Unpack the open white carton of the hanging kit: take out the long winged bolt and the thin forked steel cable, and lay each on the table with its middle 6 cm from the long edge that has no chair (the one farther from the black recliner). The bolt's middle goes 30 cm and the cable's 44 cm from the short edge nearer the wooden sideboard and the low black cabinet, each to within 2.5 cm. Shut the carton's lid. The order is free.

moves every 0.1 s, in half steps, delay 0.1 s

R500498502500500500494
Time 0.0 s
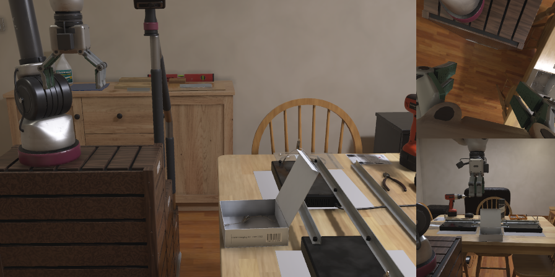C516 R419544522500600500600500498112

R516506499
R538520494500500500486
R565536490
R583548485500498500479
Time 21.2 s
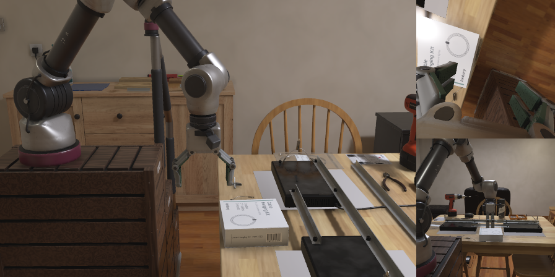C516 R496598511501600500400501496110

R492466506
R496486504
hold
hold
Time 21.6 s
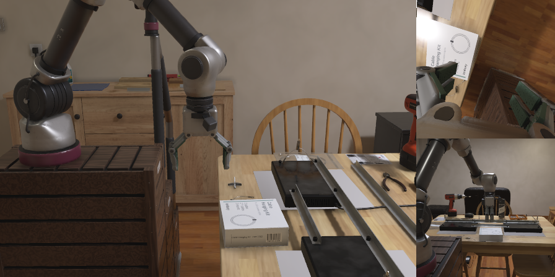C516 R495592511500600500400500496110

hold
hold
hold
hold
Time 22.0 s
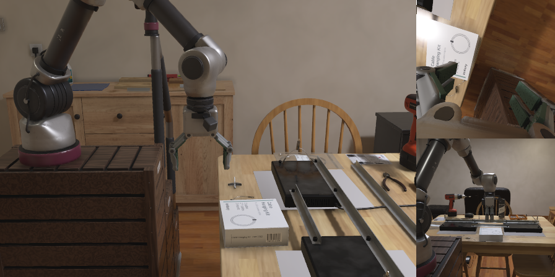C516 R495592511500600500400500496110

hold
hold
hold
hold
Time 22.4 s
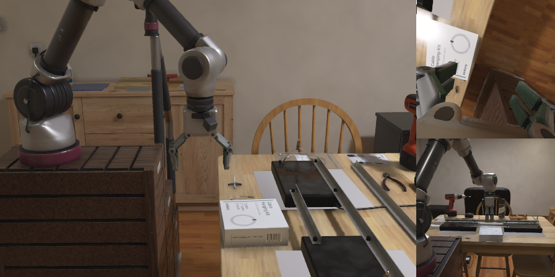C516 R495592511500600500400500496110

done
